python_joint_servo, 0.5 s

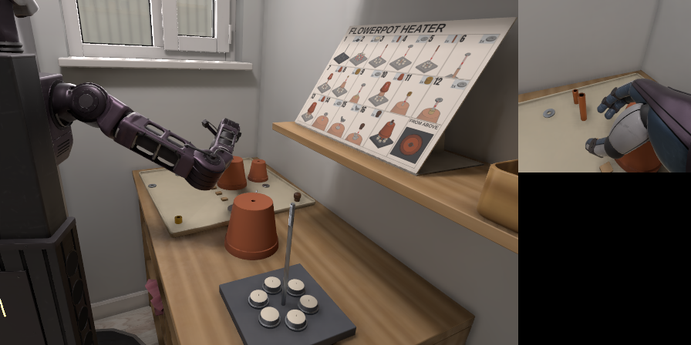R joints -24 57 37 101 84 -57 22, 415 -435 929, 26 55 -80, 91 -41 2, 36, tips 13 15 105, 20 64 105, 5 63 105, -8 34 55, -18 33 50. Torso joints 656. Base. Camera -762 -467 1319, 92 -13 -37, -12 -99 5
arm.servo_j([-0.415, 0.992, 0.645, 1.758, 1.462, -0.987, 0.389])
arm.gripper.move(0.036)
arm.move_thumb(0.013, 0.015, 0.105)
arm.move_index(0.020, 0.064, 0.105)
arm.move_middle(0.005, 0.063, 0.105)
arm.move_ring(-0.008, 0.034, 0.055)
arm.move_little(-0.018, 0.033, 0.050)
torso.move(0.656)
base.move(0.000, 0.000, 0.000)

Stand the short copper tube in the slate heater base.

arm.servo_j([0.372, 1.007, -0.082, 1.283, 1.503, -1.003, 0.143])
arm.move_thumb(0.013, 0.014, 0.104)
arm.move_little(-0.018, 0.033, 0.051)
